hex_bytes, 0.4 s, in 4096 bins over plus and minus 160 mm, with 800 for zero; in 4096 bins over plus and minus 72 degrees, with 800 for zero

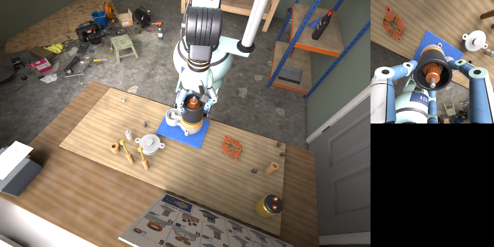R 48 454 401, 0 100 -1, -94 0 35, 71, tips 0 -42 146, 37 22 146, -39 23 146. Base. Camera 1438, 3 82 57, 100 -4 0

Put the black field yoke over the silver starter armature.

8057FE8288008008009B88008008008087ED80D7EF7F0801800800800
